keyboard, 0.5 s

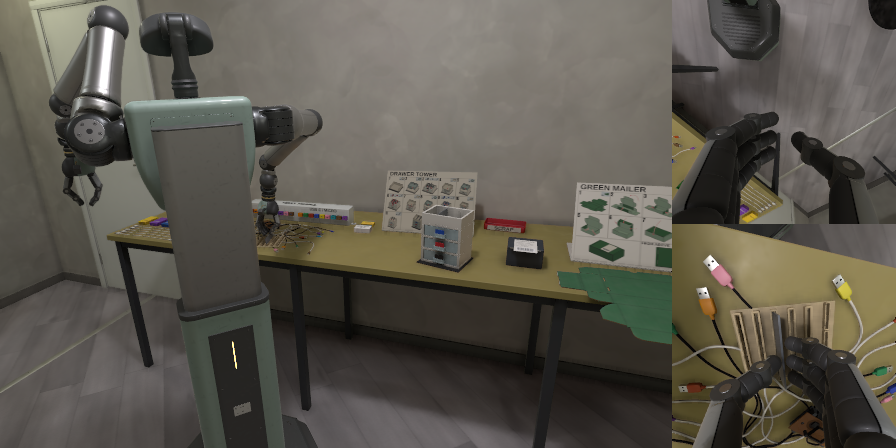R -329 605 1710, -11 99 2, -98 -11 15, 5, tips 0 -12 145, 23 10 146, 0 10 146, -23 10 147. L -838 324 1297, -1 100 0, -91 -1 -42, 15, tips 0 17 144, 23 -15 146, 0 -16 146, -23 -15 146. Base. Camera 659, -1 32 95, 100 4 0

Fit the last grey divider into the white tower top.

R> f13 x1
